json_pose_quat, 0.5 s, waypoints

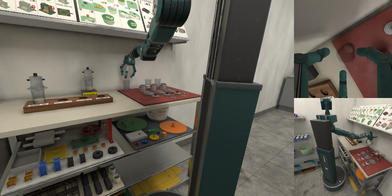R 449 -559 136, 25 -7 -97, -93 26 -26, 69, tips 0 -43 152, 37 22 152, -37 21 153. Base. Camera 34 527 266, 21 -94 -26, -97 -22 3
{"arm": {"position": [0.449, -0.559, 0.136], "rotation": [0.079, -0.599, 0.790, -0.102], "gripper": 0.069, "thumb": [0.000, -0.043, 0.152], "index": [0.037, 0.022, 0.152], "middle": [-0.037, 0.021, 0.153]}, "base": [0.000, 0.000, 0.000]}

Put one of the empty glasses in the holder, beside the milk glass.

{"arm": {"position": [0.451, -0.558, 0.101], "rotation": [0.079, -0.599, 0.790, -0.103], "index": [0.038, 0.021, 0.152]}}
